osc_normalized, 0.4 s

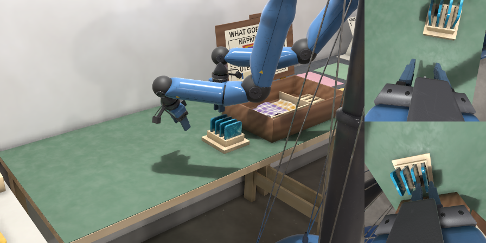R 429 153 944, 0 0 -100, 100 0 0, 19. L 401 365 945, 20 -50 -84, -98 -5 -20, 50. Base. Camera -872 1269 1678, 74 -53 -42, -58 -81 -1

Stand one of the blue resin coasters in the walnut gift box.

[0.003, 0.003, -0.076, 0.000, 0.000, 0.014, 0.59, 0.000, 0.000, 0.000, 0.000, 0.000, 0.000, -0.06, 0.000, 0.000, 0.000]
